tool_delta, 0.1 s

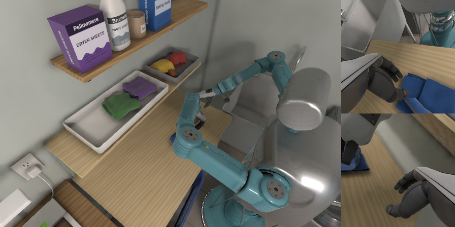R 209 823 801, -15 99 2, -98 -15 11, 42, tips 15 18 124, 21 75 125, 4 76 125. L 153 842 636, -34 93 -14, -86 -37 -36, 29, tips 15 -25 124, 21 -69 125, 4 -69 125. Base. Camera 1787, 2 75 66, 100 -3 0

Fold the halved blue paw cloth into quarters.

R500500500500500500501t500500500i500500500m500500500 L515501501498493516501t500500500i500500500m500500500
